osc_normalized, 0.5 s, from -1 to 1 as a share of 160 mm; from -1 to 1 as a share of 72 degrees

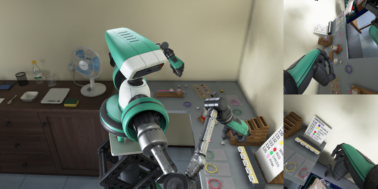R 389 -320 317, 1 1 -100, 97 -26 1, 17, tips 17 24 106, 17 69 108, 6 43 74, -10 40 66, -21 39 60. L 396 418 247, 29 9 -95, -31 95 -1, 5, tips 18 -32 106, 19 -60 108, 7 -45 65, -10 -42 58, -22 -41 52. Base. Camera -112 -980 1022, 15 83 -53, 98 -19 -3

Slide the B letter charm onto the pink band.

[0.000, 0.000, 0.000, 0.000, 0.000, 0.000, 0.64, 0.000, 0.000, 0.000, 0.000, 0.000, 0.000, 0.000, 0.000, 0.000, 0.000, 0.000, 0.000, 0.000, 0.000, 0.000, -0.282, 0.685, -0.377, -0.002, 0.000, -0.282, 1.00, 0.000, 0.000, 0.000, 0.000, 0.000, 0.000, 0.000, 0.000, 0.000, 0.000, 0.000, 0.000, 0.000, 0.000, 0.000, 0.000, 0.000, 0.000]
